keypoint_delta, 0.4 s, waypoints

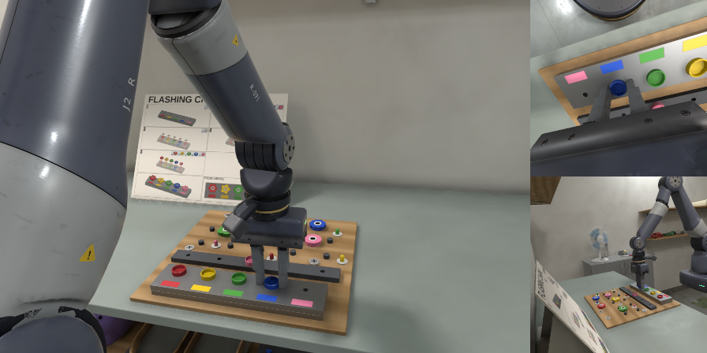R -7 374 512, 0 100 0, -97 0 26, 27. Base. Camera 417, -2 36 93, 100 5 0

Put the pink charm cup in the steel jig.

R500497500507499498492499502 B500500500
